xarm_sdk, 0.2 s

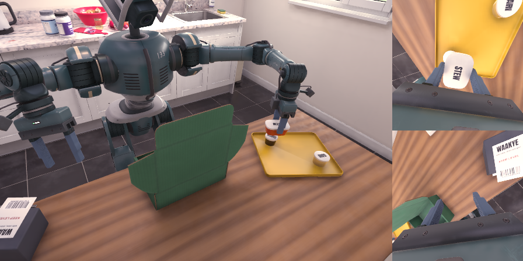R 430 -336 1059, 35 8 -93, -48 -84 -26, 70. L 492 361 961, -1 1 -100, 84 -54 -1, 58. Base. Camera 938 -280 1473, -67 42 -61, 51 86 3
right.set_servo_cartesian([429.8, -336.3, 1058.9, -164.6, -14.6, -34.1])
right.set_gripper_position(544)
left.set_servo_cartesian([491.6, 360.7, 960.8, -179.5, -0.1, 57.6])
left.set_gripper_position(448)
base.move(0.0, 0.0, 0.0)

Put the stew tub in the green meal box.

right.set_servo_cartesian([429.6, -336.3, 1059.0, -164.6, -14.6, -34.1])
left.set_servo_cartesian([463.9, 291.9, 971.8, -179.5, -0.1, 70.1])
left.set_gripper_position(427)
base.move(-0.2, -0.1, 0.0)
